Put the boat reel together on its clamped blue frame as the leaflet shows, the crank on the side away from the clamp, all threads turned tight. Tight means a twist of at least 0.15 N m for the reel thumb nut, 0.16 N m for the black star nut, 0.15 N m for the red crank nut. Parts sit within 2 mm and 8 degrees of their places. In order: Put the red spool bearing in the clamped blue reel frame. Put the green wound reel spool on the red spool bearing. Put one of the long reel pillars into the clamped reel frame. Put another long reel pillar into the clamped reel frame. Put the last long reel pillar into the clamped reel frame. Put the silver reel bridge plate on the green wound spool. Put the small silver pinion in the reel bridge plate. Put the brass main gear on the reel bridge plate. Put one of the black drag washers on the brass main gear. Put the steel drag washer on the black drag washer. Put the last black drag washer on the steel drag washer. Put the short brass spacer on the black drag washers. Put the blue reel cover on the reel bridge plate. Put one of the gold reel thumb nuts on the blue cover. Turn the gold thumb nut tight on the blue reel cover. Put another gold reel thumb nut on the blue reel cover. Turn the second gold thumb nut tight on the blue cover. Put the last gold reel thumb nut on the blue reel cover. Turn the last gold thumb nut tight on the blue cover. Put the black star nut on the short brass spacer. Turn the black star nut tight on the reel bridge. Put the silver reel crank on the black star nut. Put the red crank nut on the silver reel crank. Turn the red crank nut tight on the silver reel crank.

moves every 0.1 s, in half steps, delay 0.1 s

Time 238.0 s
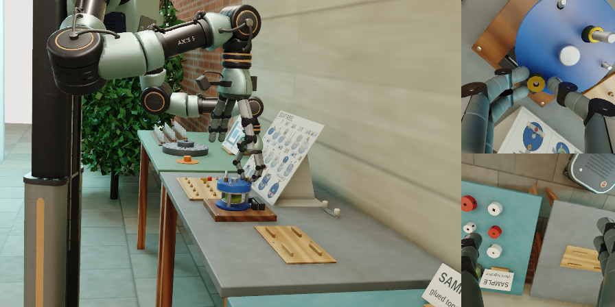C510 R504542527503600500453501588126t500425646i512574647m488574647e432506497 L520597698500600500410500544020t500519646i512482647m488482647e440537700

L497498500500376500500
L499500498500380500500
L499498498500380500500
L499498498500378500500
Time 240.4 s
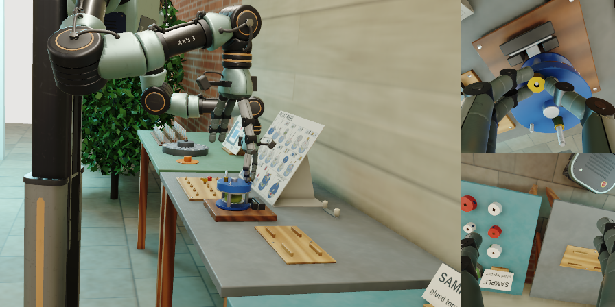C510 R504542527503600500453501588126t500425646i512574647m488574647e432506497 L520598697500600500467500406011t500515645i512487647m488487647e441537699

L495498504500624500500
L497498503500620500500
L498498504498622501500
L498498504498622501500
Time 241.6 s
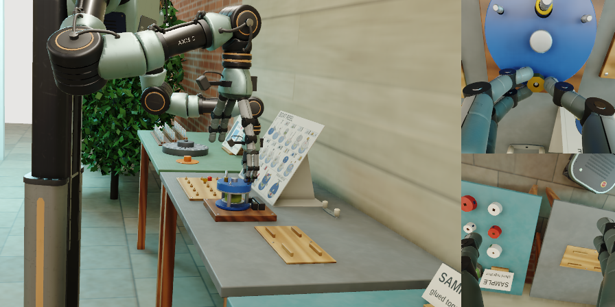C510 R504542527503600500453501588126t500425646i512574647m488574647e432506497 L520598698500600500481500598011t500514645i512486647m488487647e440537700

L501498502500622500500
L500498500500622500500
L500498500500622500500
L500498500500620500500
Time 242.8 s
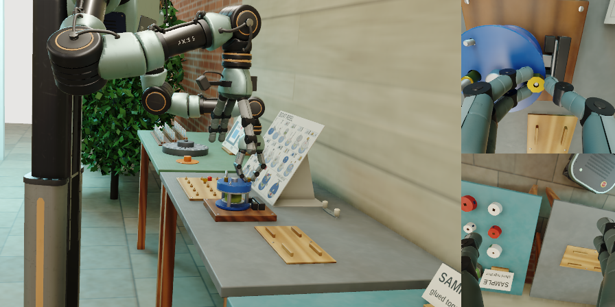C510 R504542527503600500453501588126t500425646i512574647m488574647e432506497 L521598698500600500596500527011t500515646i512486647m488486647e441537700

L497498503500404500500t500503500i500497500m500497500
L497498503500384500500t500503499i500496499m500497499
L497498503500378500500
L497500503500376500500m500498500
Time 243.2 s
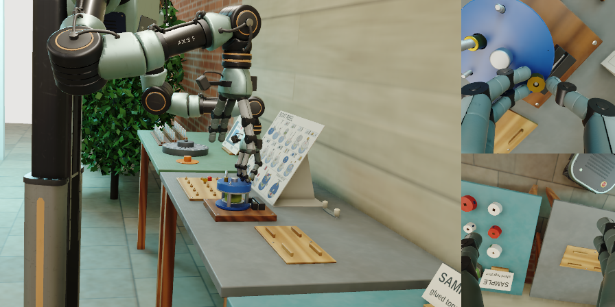C510 R504542527503600500453501588126t500425646i512574647m488574647e432506497 L520597698500600500558500581018t500518645i512483647m488483647e441537700

L496500501500376500500m500499500
L496498501500380500500
L496498501500378500500
L496498501500380500500
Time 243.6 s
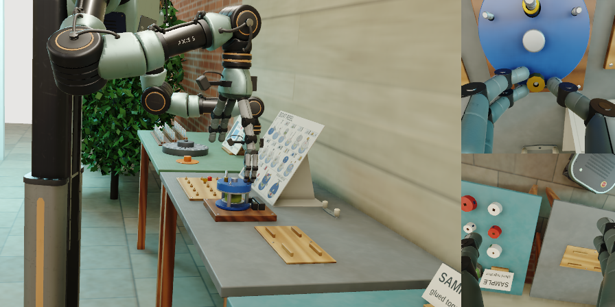C510 R504542527503600500453501588126t500425646i512574647m488574647e432506497 L520597699500600500475500597020t500519645i512482646m488482647e441537700

L497498500500378500500
L497498500502380499500
L497498500502378499500t500500501
L496500498500378500500
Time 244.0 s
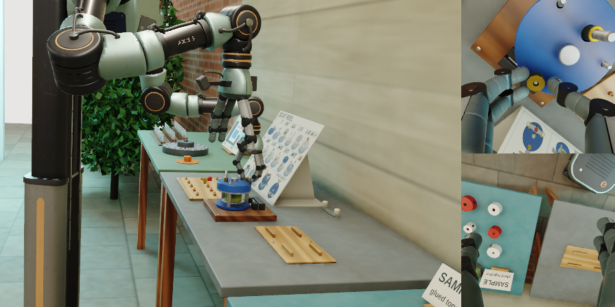C510 R504542527503600500453501588126t500425646i512574647m488574647e432506497 L520598698500600500410500543020t500519645i512482646m488482647e440537700

L499498498499378498500
L499498498499380498500
L499498498500376500500
L500500500500378500500
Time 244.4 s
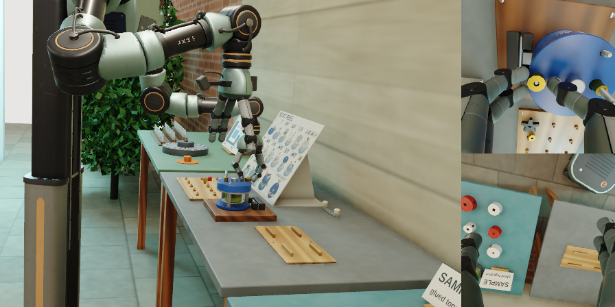C510 R504542527503600500453501588126t500425646i512574647m488574647e432506497 L520597698500600500409500460020t500519646i512482646m488482647e440537700

L502498499500378500500
L500498500500378500500
L500498500500378500500
L498500501500376500500
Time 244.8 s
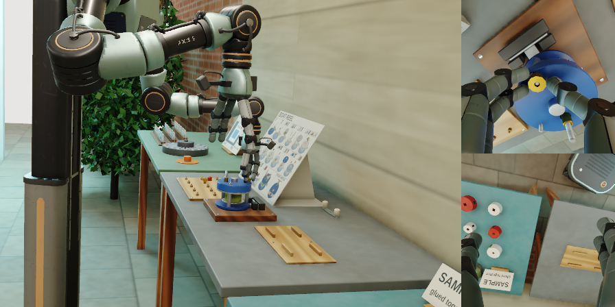C510 R504542527503600500453501588126t500425646i512574647m488574647e432506497 L520597698500600500472500404020t500519646i512482646m488482647e441537699

L500498500500376500500
L498498501500380500500
L500498503502376499500
L500500503502378499500
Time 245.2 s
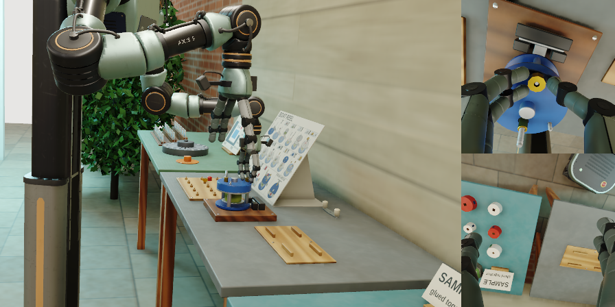C510 R504542527503600500453501588126t500425646i512574647m488574647e432506497 L520597698500600500555500416020t500519646i512482646m488482647e441537699

L500500503500386500500t500495500i500504500m500505500
L498498501500436500500t500494500i500505500
L498498501500492500500t500494500m500505500
L497498500500552500500t500499499i500505500m500501500
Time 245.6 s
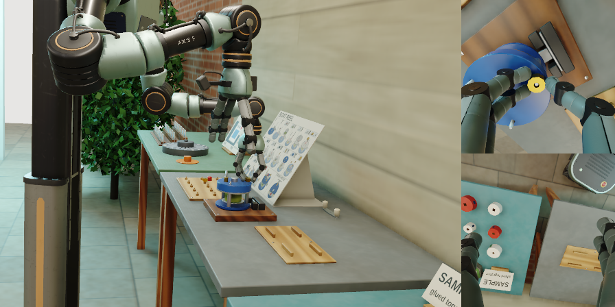C510 R504542527503600500453501588126t500425646i512574647m488574647e432506497 L521597698500600500593500464014t500516646i512485647m488485647e441537699

L497500500500592500500t500497499i500501500m500502499
L496500501500612500500t500493497i500503498m500505498
L494500499500618500500t500490497i500504498m500507498
L496498501500616500500t500488496i500506498m500507498
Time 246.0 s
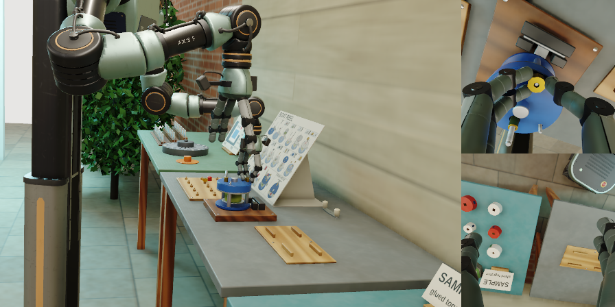C510 R504542527503600500453501588126t500425646i512574647m488574647e432506497 L521598698500600500553500415012t500516646i512486646m488486647e441537699

L496498501500616500500
L494498502500614500500t500490496m500507497
L495498504500614500500
L495500504500616500500
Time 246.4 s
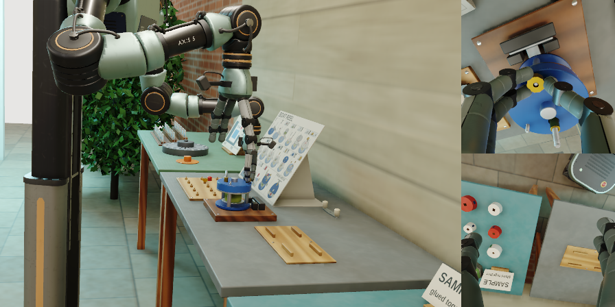C510 R504542527503600500453501588126t500425646i512574647m488574647e432506497 L520598697500600500474500404011t500514646i512486647m488486647e440537699

L495498504500616500500
L497498505500618500500
L497498505500618500500
L498498507500614500500
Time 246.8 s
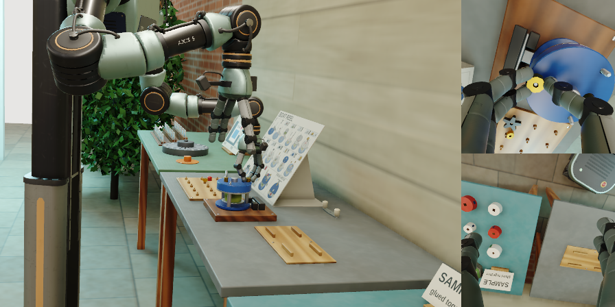C510 R504542527503600500453501588126t500425646i512574647m488574647e432506497 L520598697500600500411500455011t500514646i512486647m488486647e440537699

L499498506500614500500
L499498506500616500500
L499498506500616500500
L501498504500616500500
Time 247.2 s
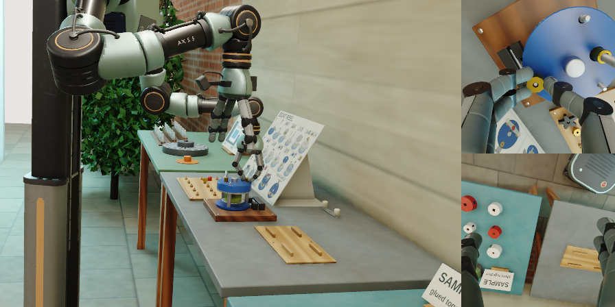C510 R504542527503600500453501588126t500425646i512574647m488574647e432506497 L519598698500600500406500534011t500514646i512486647m488486647e440537700

L501498504500618500500
L501498504500618500500
L503498503499616498500
L501498502499616498500
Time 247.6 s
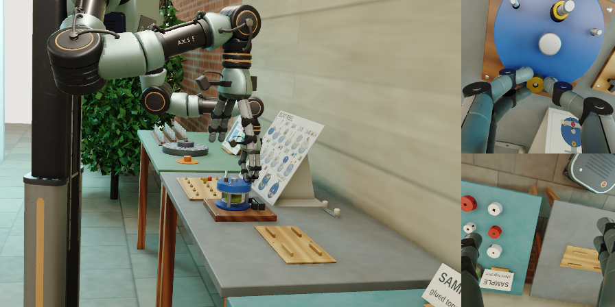C510 R504542527503600500453501588126t500425646i512574647m488574647e432506497 L520598698499600500461500592011t500514646i512486647m488486647e440537700

L501500502500610500500
L500500500500572500500
hold
Li500507497
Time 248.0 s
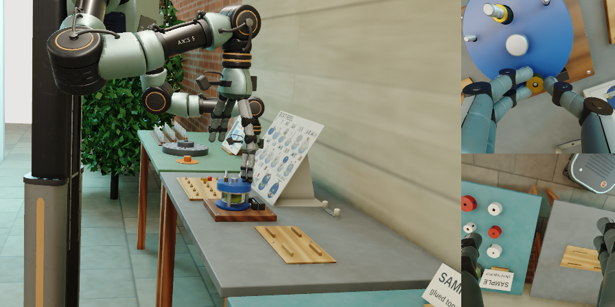C510 R504542527503600500453501588126t500425646i512574647m488574647e432506497 L520598699500600500522500598011t500514646i512486647m488486647e441537700

hold
L497498500500508500500t500489495i500509496m500509497
L498500501500540500500t500482491i500514494m500515494
L500500500500574500500t500477488i500517492m500519492
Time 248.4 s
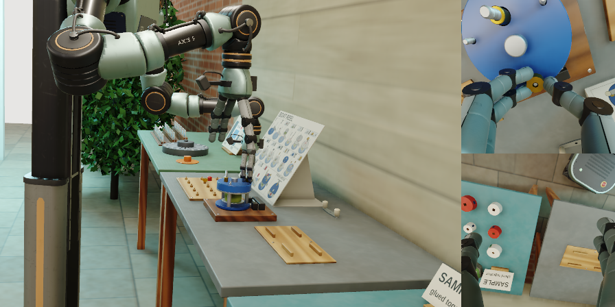C510 R504542527503600500453501588126t500425646i512574647m488574647e432506497 L520598699500600500527500596010t500514646i512487646m488486647e441537700

L499498498499592498500
L499498498500600500500i500517492
L497498500500600500500i500518492m500516493
L496498501500594500500
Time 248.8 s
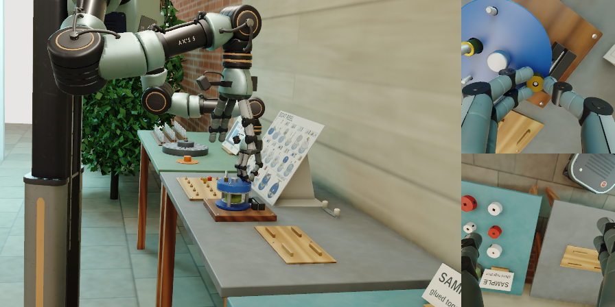C510 R504542527503600500453501588126t500425646i512574647m488574647e432506497 L521598698500600500579500561008t500513645i512486646m488488646e441537700

L497498503500560500500t500480490i500516493m500513494
L497498503500524500500t500477489i500518492m500515494
hold
hold
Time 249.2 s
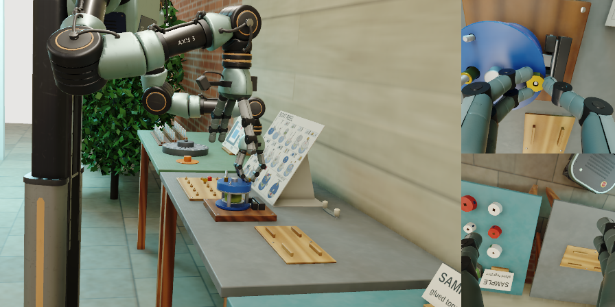C510 R504542527503600500453501588126t500425646i512574647m488574647e432506497 L521598698500600500596500529008t500513645i512486646m488489646e441537699

Lt500483492i500514494m500511495
Lt500494497i500505498m500504498
Lt500501500i500499500m500499500
Lt500502500i500498500m500498500
Lt500503500i500497500m500497500
Lt500504500i500496500m500496500
Lt500505499i500495500m500495499
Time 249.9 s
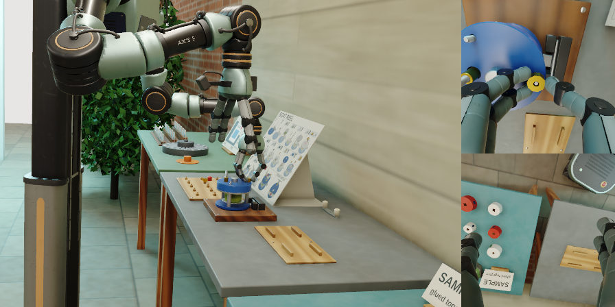C510 R504542527503600500453501588126t500425646i512574647m488574647e432506497 L521598698500600500596500529014t500516646i512484646m488486647e441537700

Li500498500m500495499
Lt500502500m500497500
hold
L498498501500492500500
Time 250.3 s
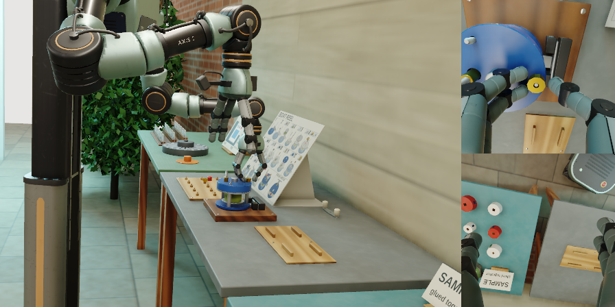C510 R504542527503600500453501588126t500425646i512574647m488574647e432506497 L521598698500600500596500529023t500521645i512480646m488481646e441537700

L497498503500454500500
L497498503500412500500
L497500503500388500500
L497500503502382499500
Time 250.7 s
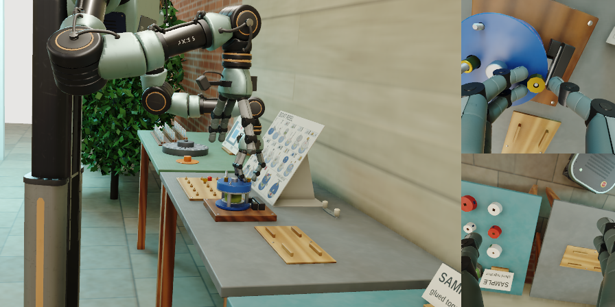C510 R504542527503600500453501588126t500425646i512574647m488574647e432506497 L521598698500600500582500557023t500521646i512481646m488480646e441537700

L496498501500384500500
L496498501500392500500t500496500i500503500m500504500
L497498503500430500500t500495500i500504500
L498500501500472500500t500495500i500504500m500504500
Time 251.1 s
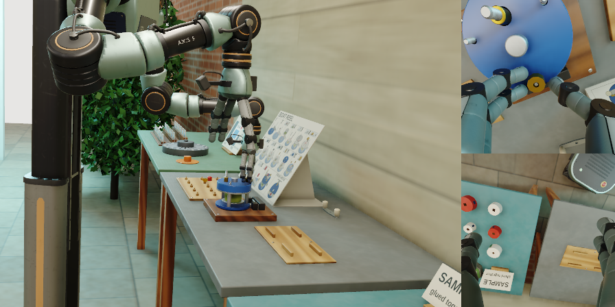C510 R504542527503600500453501588126t500425646i512574647m488574647e432506497 L520598699500600500515500599022t500520646i512481646m488481646e441537700

Lt500495500i500504500m500505500
Lt500495500i500504500
Lt500497500i500499500m500501500
Lt500492497i500506498m500506498
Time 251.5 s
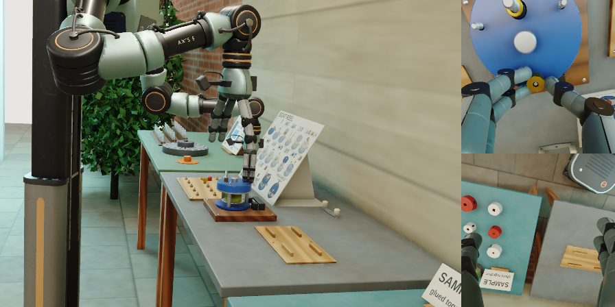C510 R504542527503600500453501588126t500425646i512574647m488574647e432506497 L520598699500600500503500600013t500515646i512484647m488484647e441537700

Lt500484492i500512495m500513495
L498500501500502500500t500477488i500518492m500518492
L498498501500516500500
L497498500500530500500i500517493m500518493
L497498500499538498500m500517493
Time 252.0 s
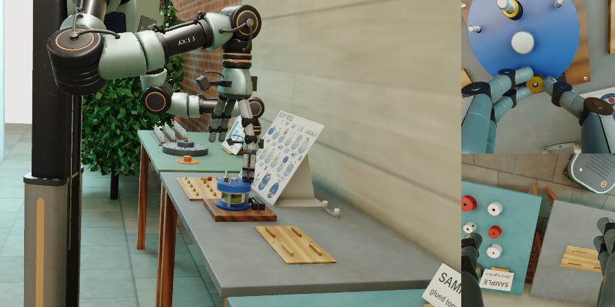C510 R504542527503600500453501588126t500425646i512574647m488574647e432506497 L520598699500600500510500600009t500513645i512486646m488486646e441537700

L497498500499540498500
L498498501500542500500
L500498500500540500500
L499498498500540500500
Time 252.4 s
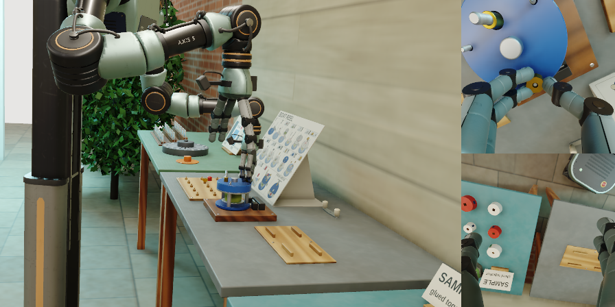C510 R504542527503600500453501588126t500425646i512574647m488574647e432506497 L520598699500600500537500593009t500513645i512487646m488487646e441537700

L497498500500542500500
L496498501500542500500
L496498501500538500500i500518492m500513494
L494498502500524500500
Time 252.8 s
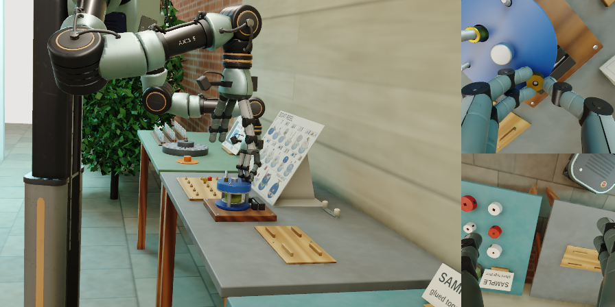C510 R504542527503600500453501588126t500425646i512574647m488574647e432506497 L521598698500600500562500578008t500513645i512485646m488491645e441537700

Lt500478489i500520492m500510495
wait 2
Lt500489495i500510496m500505498
Lt500501500i500501500m500501500
Lt500502500i500499500m500499500
Lt500503500i500498500m500497500
Lt500503500i500496500m500496500
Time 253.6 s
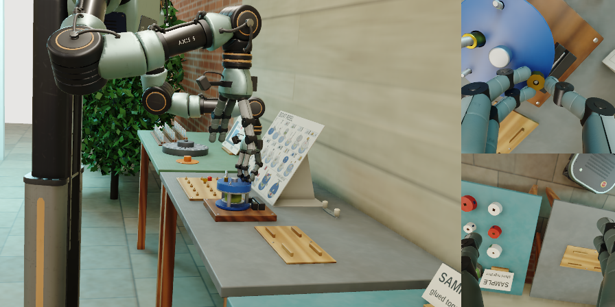C510 R504542527503600500453501588126t500425646i512574647m488574647e432506497 L521598698500600500568500573011t500515645i512484647m488490646e441537700

Lt500504500i500495500m500492500
Lt500504500m500491501
Li500499500m500491501
Li500501500m500495501
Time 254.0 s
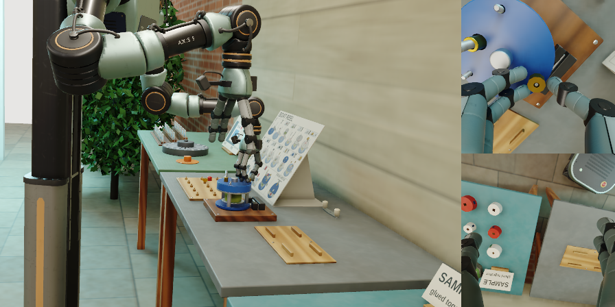C510 R504542527503600500453501588126t500425646i512574647m488574647e432506497 L520598698500600500568500573022t500520645i512479647m488482646e441537700

Lm500499500
L498498501500478500500m500501500
L498498501500440500500
L497500503500412500500
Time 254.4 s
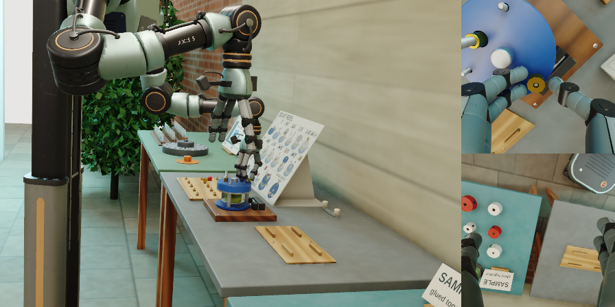C510 R504542527503600500453501588126t500425646i512574647m488574647e432506497 L520598698500600500560500580023t500520645i512480647m488480646e441537700

L496500501500400500500
L496498501500420500500t500495500i500505500m500505500
L498498501500458500500
Lt500501500i500505500m500505500
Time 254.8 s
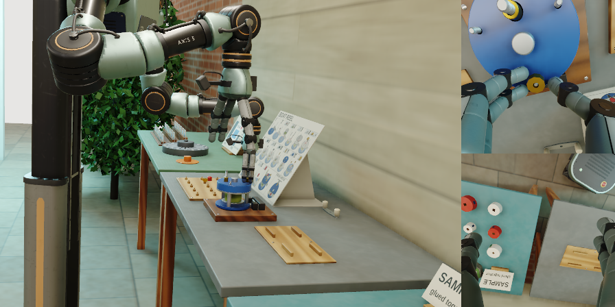C510 R504542527503600500453501588126t500425646i512574647m488574647e432506497 L520598699500600500504500600019t500519645i512482647m488482647e441537700

Li500505500m500505500
Li500501500m500502500
Lt500490497i500506498m500506498
Lt500480493i500512495m500512495
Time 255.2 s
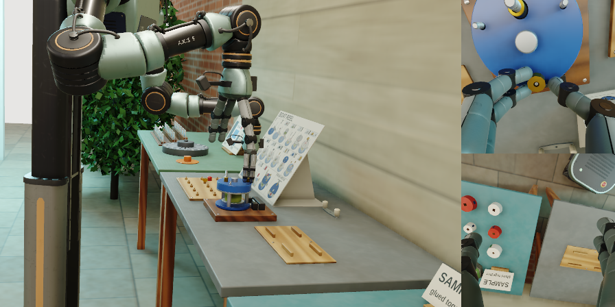C510 R504542527503600500453501588126t500425646i512574647m488574647e432506497 L520598698500600500502500600018t500520645i512485647m488485647e441537700

Lt500475489i500517492m500517492
Li500517492
Li500518492m500517492
L497498500502508499500t500481491m500517493
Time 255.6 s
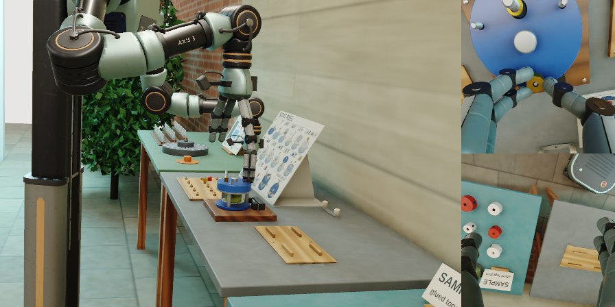C510 R504542527503600500453501588126t500425646i512574647m488574647e432506497 L520598699500600500502500600009t500513644i512487646m488487646e441537700

L497498500502524499500
L498498501500536500500m500516493
L498498501500540500500
L498498501500542500500
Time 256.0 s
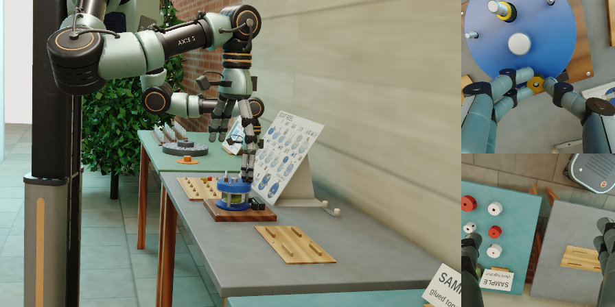C510 R504542527503600500453501588126t500425646i512574647m488574647e432506497 L520598698500600500520500598009t500513644i512487646m488487646e441537700

L498498501500540500500
L498498501500540500500
L498498501500540500500
L498498501500542500500
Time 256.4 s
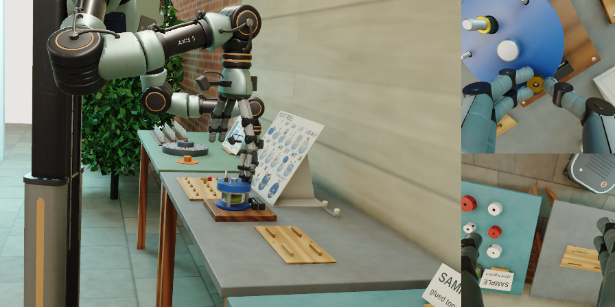C510 R504542527503600500453501588126t500425646i512574647m488574647e432506497 L520598698500600500547500588009t500514644i512487646m488488646e441537700

L498498501500540500500
L498498501500532500500
hold
hold
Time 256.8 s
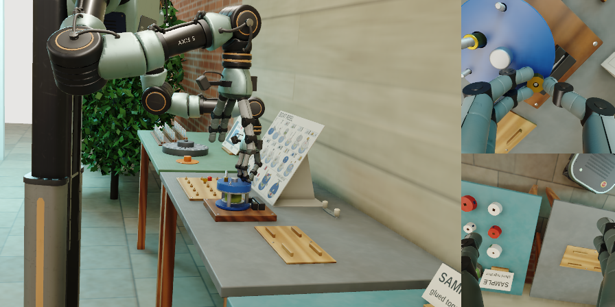C510 R504542527503600500453501588126t500425646i512574647m488574647e432506497 L521598698500600500567500574009t500513644i512487646m488488646e441537700

hold
Lt500490496i500509497m500508497
Lt500499500i500501500m500501500
Lt500501500i500499500m500498500
L497498503500502500500t500503500i500498500m500497500
Lt500503499i500497499m500497499
Lm500498500
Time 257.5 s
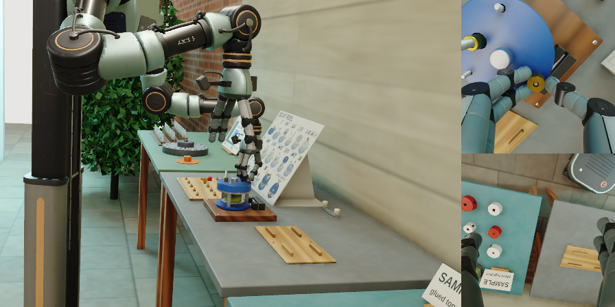C510 R504542527503600500453501588126t500425646i512574647m488574647e432506497 L521598698500600500568500574015t500516645i512484647m488485646e441537700

Lt500501500
Lm500499500
L497500500500474500500t500499500
L496500501500428500500
L496498501499394498500m500499500
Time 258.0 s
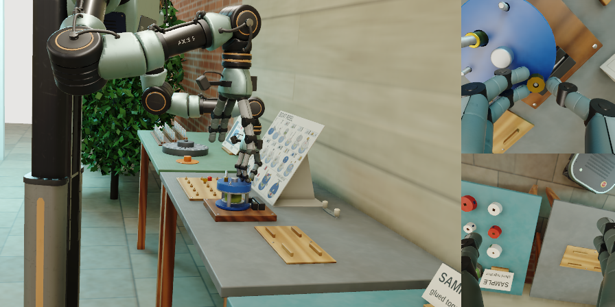C510 R504542527503600500453501588126t500425646i512574647m488574647e432506497 L520598698500600500558500582018t500518644i512482646m488483646e441537700

L497498503499382498500t500501501i500499501
L497498503500406500500t500498502i500503501m500503501
L498498501500450500500t500498501
L500498500500486500500t500496500i500505500
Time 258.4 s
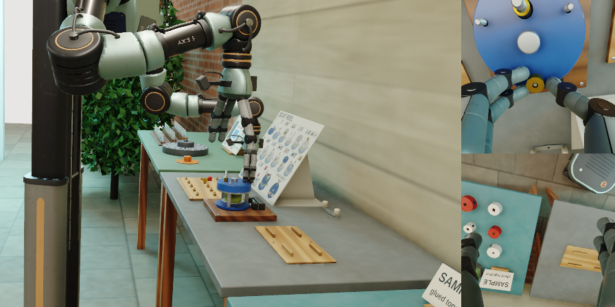C510 R504542527503600500453501588126t500425646i512574647m488574647e432506497 L520598699500600500490500600017t500517645i512483647m488483646e440537700

Lt500495500i500506500m500499500
Lt500499500i500506500
Lt500492497i500506498m500507498
Lt500484492i500512494m500515495
Lt500480490i500515493m500517494
